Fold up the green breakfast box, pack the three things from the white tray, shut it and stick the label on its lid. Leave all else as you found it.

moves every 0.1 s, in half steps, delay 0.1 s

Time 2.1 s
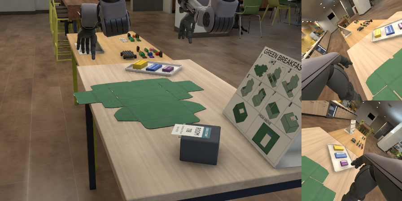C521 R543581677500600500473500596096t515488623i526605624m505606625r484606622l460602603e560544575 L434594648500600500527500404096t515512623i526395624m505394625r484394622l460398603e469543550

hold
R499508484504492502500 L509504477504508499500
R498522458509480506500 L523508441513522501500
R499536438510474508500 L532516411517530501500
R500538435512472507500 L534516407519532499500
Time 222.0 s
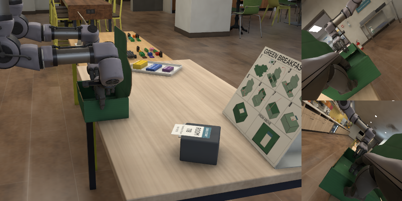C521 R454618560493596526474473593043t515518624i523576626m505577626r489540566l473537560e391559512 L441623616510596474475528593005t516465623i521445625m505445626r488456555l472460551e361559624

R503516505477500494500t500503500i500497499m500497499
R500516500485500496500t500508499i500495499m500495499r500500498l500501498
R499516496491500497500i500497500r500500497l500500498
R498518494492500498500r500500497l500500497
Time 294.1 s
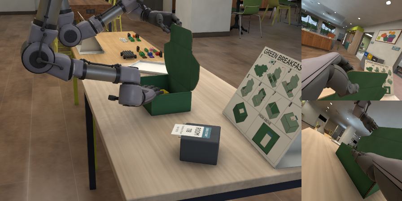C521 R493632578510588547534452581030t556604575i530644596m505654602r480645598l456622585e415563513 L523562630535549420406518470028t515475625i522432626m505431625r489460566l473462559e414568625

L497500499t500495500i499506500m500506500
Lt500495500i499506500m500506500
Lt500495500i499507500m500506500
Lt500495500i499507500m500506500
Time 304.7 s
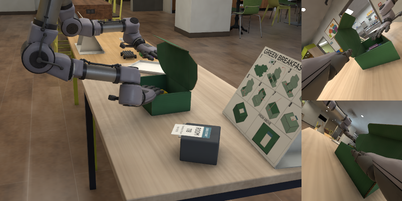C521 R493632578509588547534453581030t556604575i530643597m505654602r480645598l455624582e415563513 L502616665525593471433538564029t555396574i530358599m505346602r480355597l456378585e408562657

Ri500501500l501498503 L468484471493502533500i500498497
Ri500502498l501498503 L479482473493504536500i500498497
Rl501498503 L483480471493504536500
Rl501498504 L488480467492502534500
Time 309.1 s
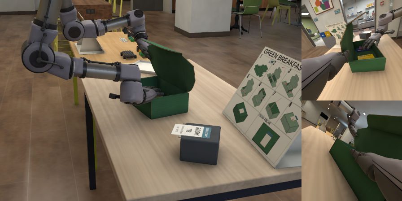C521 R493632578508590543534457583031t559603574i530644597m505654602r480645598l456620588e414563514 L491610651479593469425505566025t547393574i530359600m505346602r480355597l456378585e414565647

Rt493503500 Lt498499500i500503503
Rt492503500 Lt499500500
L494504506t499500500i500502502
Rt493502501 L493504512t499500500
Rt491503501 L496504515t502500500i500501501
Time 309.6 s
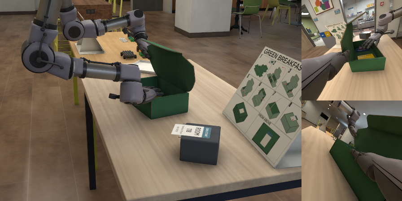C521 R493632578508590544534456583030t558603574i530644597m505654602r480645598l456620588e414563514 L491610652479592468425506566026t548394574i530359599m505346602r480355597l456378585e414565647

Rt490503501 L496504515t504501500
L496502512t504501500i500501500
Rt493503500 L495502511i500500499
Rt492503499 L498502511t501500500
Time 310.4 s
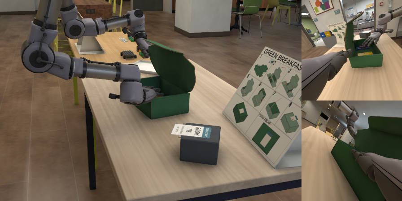C521 R493632578508590544534456583029t555604574i530644597m505654602r480645598l456619589e414563514 L490611657479593468425506566029t556397574i530358598m505346602r480355597l456378585e414564652

L498502511t500499500
L498502511t501500500
Rt492502500 L497502509t501500500
Rt491502500 L495502511t501500500
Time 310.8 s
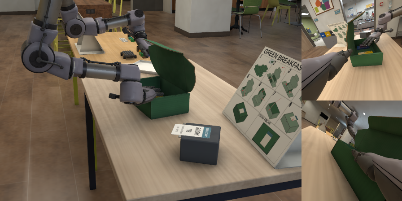C521 R493632578508590543534457583029t554604574i530644597m505654602r480645598l456620588e414563514 L490611660479593468425506566029t556396574i530357597m505346602r480355597l456378585e414563654

Rt492502501 L495502511
L497502509
L497502509t499500500
L498502511
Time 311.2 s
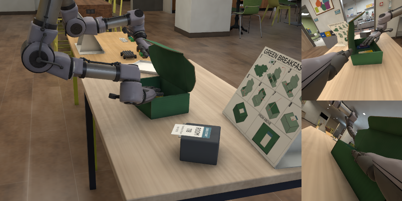C521 R493632578508590544534456583029t554604575i530644597m505654602r480645598l456620588e414563514 L490611662479593468425506566029t557396574i530357597m505346602r480355597l456378585e414562656

Rt493502500 L498502511
Rt494502500 L497502509
L496502508
hold
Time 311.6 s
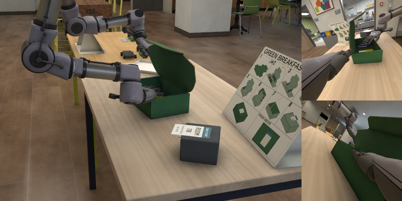C521 R493632578508590544534456583030t554604575i530644597m505654602r480645598l456620588e414563514 L489611665479593468425506566029t556396574i530357597m505346602r480355597l456378585e414562657

Rt495502499
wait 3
Rt495502500l500499501
Rl500502497 L499502498
Rt495502500
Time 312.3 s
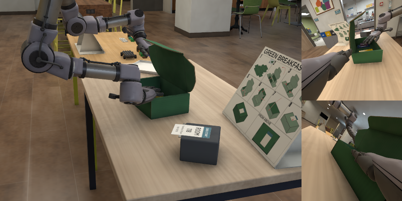C521 R493632578508590544535456583029t555604574i530644597m505654602r480645598l456619589e414563514 L489611665479593468425506566029t556396574i530357597m505346602r480355597l456378585e414561658

Rt495502500
Rt496501500
hold
L499500498
R489512502 L502504496501498487500
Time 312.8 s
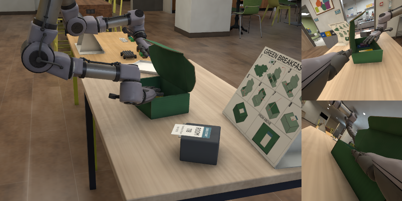C521 R493632578508590544534456583029t555604574i530644597m505654602r480645598l456620588e414563514 L490611665479593468425506566029t556396574i530357597m505346602r480355597l456378585e415561658

R489500502t496501501 L508508494502494474500
R489490502t495501501 L510510493503492469500
R491480504t497501500 L514508496504492466500
R476478511508490509500t502500500 L514510496503494464500
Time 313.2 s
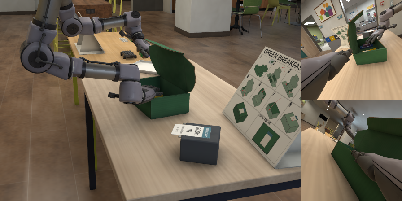C521 R491631578506589546536456582028t552605575i530644597m505654602r480645598l456620588e414563514 L492613664495595469425516564029t556396574i530357597m505346602r480355597l456378585e409562657

R456484520505480511500t504499500 L514512496503494464500
R457498522504478509500t504499500 L514512496504492466500
R467514519503482505500t501500500 L512512497503492469500
R483524511502490503500t501500500 L508508497501496480500
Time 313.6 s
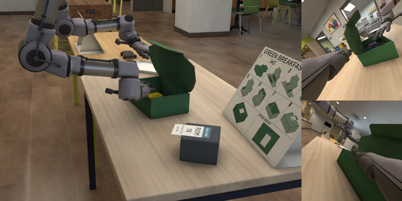C521 R483628582495587549529455584029t555604575i530644597m505654602r480645598l456620588e412563515 L496615663521594472428534561029t556396574i530357597m505346602r480355597l456378585e401563656

R495528503t502499500 L503504498
R500528500t501500500 L502500499501500497500
R496536498t499500500 L500502500
R492536498t499500500i500501499
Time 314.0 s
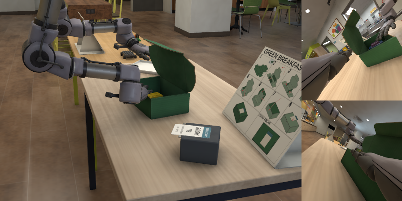C521 R482631583494587549524454585030t557604574i530644597m505654602r480645598l456620588e414563517 L498615663531591473431541560029t556396574i530357597m505346602r480355597l456378585e399563656

Rt500501500i500500499
Rt499501500
Rt498501500l500499501
Ri500497503l500502497
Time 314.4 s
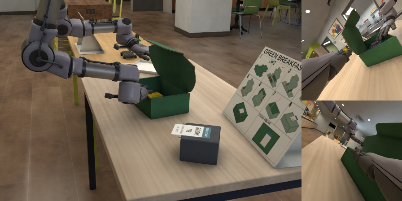C521 R483632583498588548523454586031t556604574i531647592m505654602r480645598l456620588e413563517 L498616663531591473431541560029t556396574i530357597m505346602r480355597l456378585e399563656

Ri500496504
hold
Rt501499500i499496504 L497498502
Ri499495505
Rt501500500i499495505
Ri499495505
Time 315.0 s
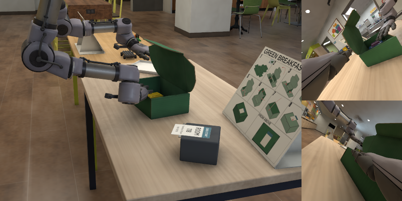C521 R483631583498588548523454585031t555604574i531646594m505654602r480645598l456620588e413563517 L498615663531591473431541560029t556396574i530357597m505346602r480355597l456378585e399563656

Ri499495504
L491500494
R487528499i500497501 L477502484500496500500
R487524499 L466502475498494501500
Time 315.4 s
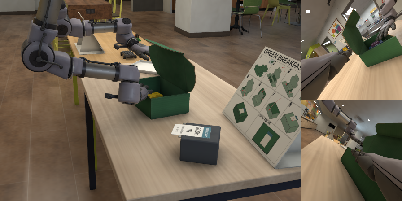C521 R483632583498588548523454586029t556604574i530643596m505654602r480645598l456620588e413563517 L497615663531591473431541560029t556396574i530357597m505346602r480355597l456378585e398563656

Ri500501498 L463504474499494503500
Ri500498502 L468504478499496503500
Ri500499502 L470504477499496506500
Ri500502499 L470504477500496507500
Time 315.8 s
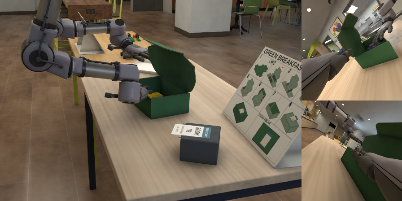C521 R483632583497588547523455586029t556604574i530643595m505654602r480645598l456620588e413563517 L491616658531592474428540557029t556396574i530357597m505346602r480355597l456378585e389563653

Ri500500502 L473504477498498508500
R488524501504498514500 L476502478496498512500
Ri500499502 L479496476493500519500
Ri500498503 L479494473492504524500
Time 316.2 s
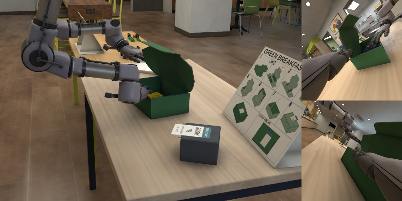C521 R483632583497588547523455586030t556604574i530645595m505654602r480645598l456620588e413563517 L485616653525593474423535554029t556396574i530358597m505346602r480355597l456378585e384563649

L481492472492504527500i500499500
Ri500497504 L486494478493504522500
L492496488
Ri499496504 L495498496499502503500i500499499
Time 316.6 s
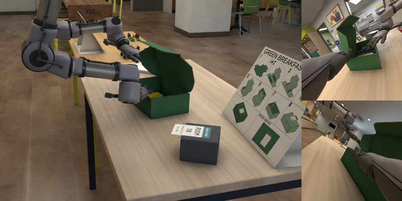C521 R483631583497588547523455586030t556604574i531645595m505654602r480645598l456620588e413563517 L481615648507594468419524553029t556396574i530357598m505346602r480355597l456378585e386564646

L496500498i500497497
Ri499496504l500499501
Rl500502497 L496498491497502507500i500499499
Ri500497504 L493492476493504519500i500499498
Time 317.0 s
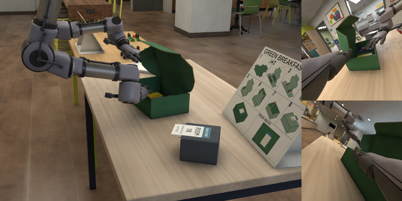C521 R483631583497588547523455586029t556604574i530643596m505654602r480645598l456620589e413563517 L480615648506594467418523553030t556396574i530357597m505346602r480355597l456378585e386564646

L493488464489504527500i500499499
L491486461488502529500i500499498
L489484459494500523500i500498497
L491480453499500513500
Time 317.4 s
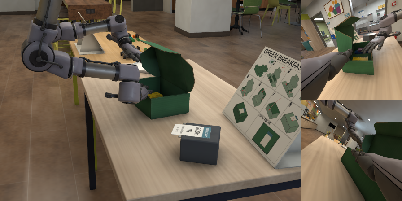C521 R483631583497588547524454586030t556604574i530644596m505654602r480645598l456620589e413563517 L478612641489591461415512552029t556396574i530357598m505346602r480355597l456378585e391566641

L496478450499498506500i500497496m500499498
L506480451500494500500i500497497m500499498
Ri499496505 L516486456499492498500m500499498
L524490460498490497500i500498497m500498498
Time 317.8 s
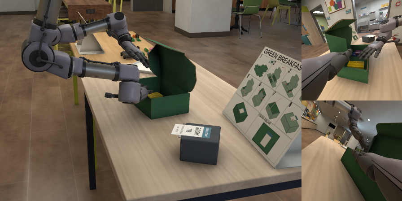C521 R483631583497588548524454586030t556604574i530644596m505654602r480645598l456620588e413563517 L478608631485590459413508548029t556396574i530357598m505348603r480355597l456378585e392568629

R490526499i499496504 L526492463498488497500i500500499m500499499
Ri499495505 L523494466499490496500i500501501m500498498
L518494466499492496500m500497497
L517492467498494497500
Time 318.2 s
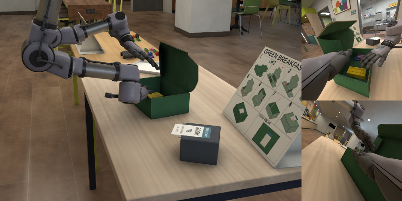C521 R483631583497588547523454586029t556604574i530643597m505654602r480645598l456620588e414563517 L483606623491590457409510541029t556396574i530356596m505348603r480356598l456378585e396568617

L512494475499496498500m500501500
Ri499496505 L506496487m500501501r500498497
Lm500501501
Lr500497497
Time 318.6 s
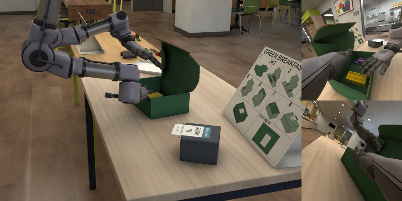C521 R483631583497588547523455586029t556604574i530643597m505654602r480645598l456620588e413563517 L486605617494590456408512537030t556396574i530357597m505347602r480357599l456378585e399567609

hold
hold
Lr500497497
L501500502r500499498
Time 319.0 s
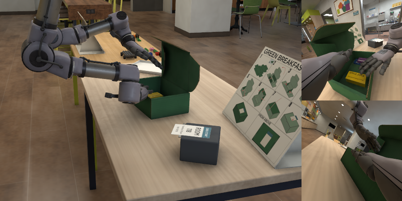C521 R483631583497588548524454586030t556604574i530644596m505654602r480645598l456620588e413563517 L486605617494590456408512537030t556396574i530357597m505347602r480356598l456378585e399567609

L507500503r500500499
Ri499495505 L511502505r500502501
L511502505r500496494
L508500504
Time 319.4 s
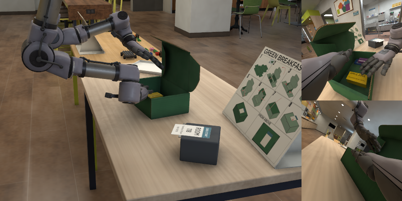C521 R483631583497588548524454586029t556604574i530643597m505654602r480645598l456620588e414563517 L488605618494590456408512538030t556396574i530357597m505347602r480359602l456378585e400567610

Ri499495505 Lr499494491
Lr499494491
Ri499495506 Lr499495491
Ri499495506
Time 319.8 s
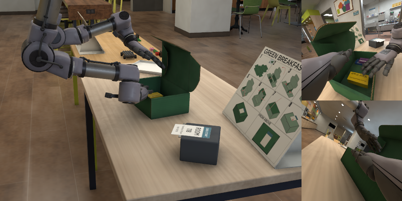C521 R483631583497588547524454586029t556604574i530642597m505654602r480645598l456620588e413563517 L489605618494590456408512538030t556396574i530357597m505347602r480357600l456378585e401568610

Lr500499495
Ri499496505 L486504512500502500500r499495492
L467508534501508502500r500497496
L454510550503512505500r500498498
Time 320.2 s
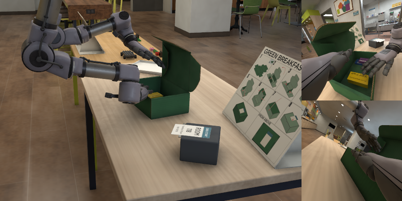C521 R483631583497588548524454586029t556604574i530643597m505654602r480645598l456620588e413563517 L488605619493590456408512538030t556396574i530357597m505347602r480355594l456378585e400568612

Ri499495505 L452508554503516508500r500500501
L460508555503516505500r500500501
Ri499495505 L477512559506512498500r500502504
L494518559510508493500r500502505
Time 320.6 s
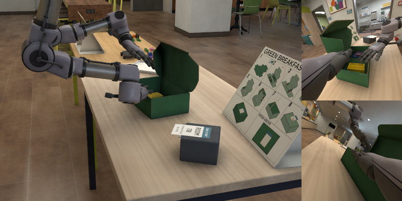C521 R483631583497588548524454586029t556604574i530643597m505654602r480645598l456620588e414563517 L478607631486591460413508549029t556396574i530357597m505347602r480353592l456378585e393568629

Ri499496505 L506522563512506489500r500501503
L510518551509504489500r500502502
L504508524
L499502503502500499500
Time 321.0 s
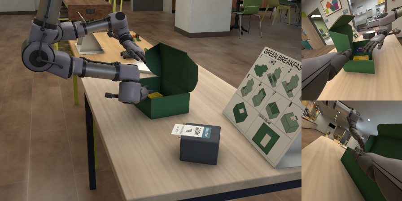C521 R483631583497588548524454586029t556604574i530643597m505654602r480645598l456620588e413563517 L479611644490594467416510554029t556396574i530357597m505347602r480355597l456378585e392566642

hold
hold
hold
R487514499
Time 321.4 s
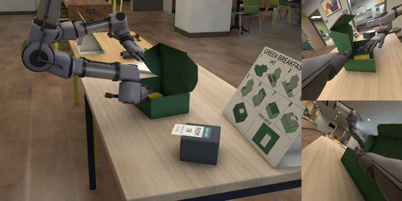C521 R483631583497588548524454586029t556604574i530644597m505654602r480645598l456620588e413563517 L480611645491594468416510554029t556396574i530357597m505347602r480356597l456378585e392566642

R487502499 L491502497
R490492499 L461502485
R495482496 L433502472
R505466482i499497503 L432506463498500494500
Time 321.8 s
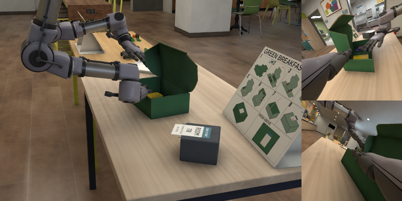C521 R482630583494587548525455586028t556604574i530641600m505654602r480645598l456620588e413563517 L476611644491594468416510554029t556396574i530357597m505347602r480356597l456378585e388566641

R519456463i500501499 L452510460498500487500
R535462445499498498500i500504496 L477516458496500479500
R547474433498498497500i501504495 L493520457494500473500
R552484427497498495500 L499524455492500469500
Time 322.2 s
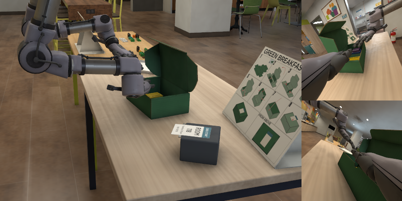C521 R485622576492587548524455586028t556604574i530640600m505654602r480645598l456620588e415563508 L466613635500594467418518553029t556396574i530357597m505347602r480356597l456378585e373563636

R555488425496498493500i500501498 L501524454492500469500
R556490422494498492500i500501499l500499501 L500524457494500470500
R556490422494498492500l500502497 L501522458496500472500
R554490423496498493500 L499514474496500483500
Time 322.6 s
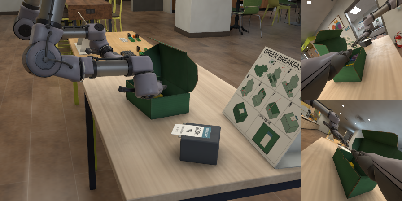C521 R497619559495589545521457588029t556604574i530643597m505654602r480645598l456620589e426560487 L466618625521590462424540552029t556396574i530357597m505347602r480356597l456378585e368561629

R555490425496498493500 L500504493498500494500
R557490423496498493500
R552492430496498493500
R530496456 L500502500
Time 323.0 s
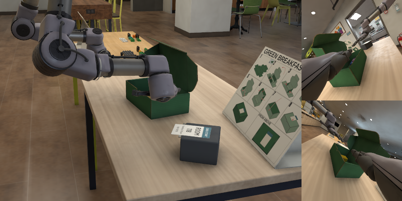C521 R509616542499591542517459590029t556604574i530643597m505654602r480645598l456620589e440552469 L467619622528587461428546551029t556396574i530357597m505347602r480356597l456378585e367561628

R510500486499500498500
R498502501
hold
hold
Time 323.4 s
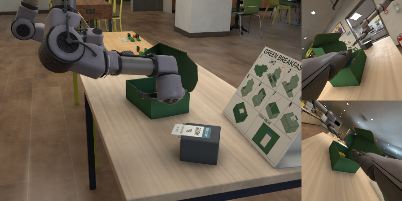C521 R514616536501591541516460590029t556604574i530643597m505654602r480645598l456620588e445548465 L466619622528588460428546551029t556396574i530357597m505347602r480356597l456378585e367561628

hold
hold
R497502499 L503500501
hold
hold
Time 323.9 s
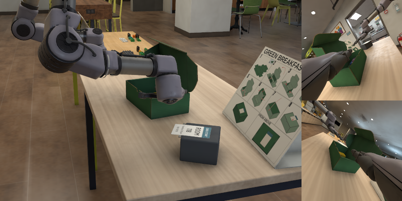C521 R513616536501591541516460590029t556604574i530643597m505654602r480645598l456620588e444548465 L467619622528588460428546551029t556396574i530357597m505347602r480356597l456378585e367561628

hold
B498496503
B493486512
B487472523
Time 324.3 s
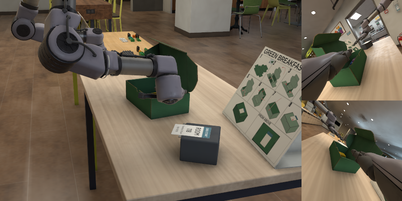C521 R513616536501591541515460590029t556604574i530643597m505654602r480645598l456620588e445548464 L466619622528588461427546551029t556396574i530357597m505347602r480356597l456378585e367561627

B482460533
B478453539
B477451541
B480457536
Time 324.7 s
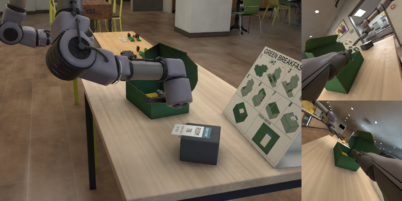C521 R515616526496591540506460591029t556604574i530643597m505654602r480645598l456620588e453548450 L460619606532587464422546543029t556396574i530357597m505347602r480356597l456378585e361561605

B485467527
B491480517
hold
hold
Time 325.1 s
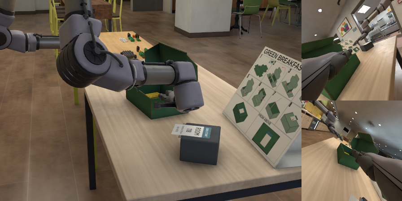C521 R518616518493591540499460592029t556604574i530643597m505654602r480645598l456620588e463548437 L456619595535587466419546537029t556396574i530357597m505347602r480356597l456378585e358561583

hold
hold
hold
hold
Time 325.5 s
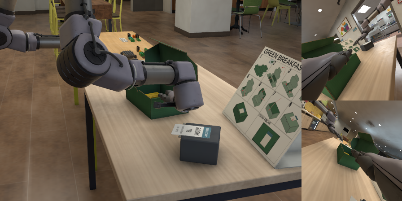C521 R518616520493591540499460592029t556604574i530643597m505654602r480645598l456620588e463548437 L456619596535588466420546537029t556396574i530357597m505347602r480356597l456378585e358561583

R537500516501500497500 L542508487
R577498528501500494500 L584518471
R600494534501500494500 L608518464500502500500
R592496533499500496500 L596520467
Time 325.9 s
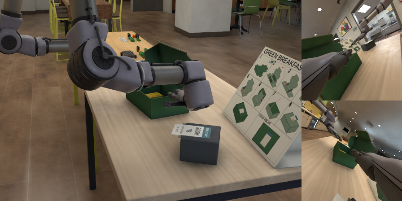C521 R529616524496591541498459591029t556604574i530643597m505654602r480644598l456620588e467552443 L468622592535587466420546537029t556396574i530357597m505347602r480356597l456378585e368565577

R579500536499500496500 L564528477500502500500
R578498537501500494500 L537532487
R574498542 L517530496
R563500544 L506528498
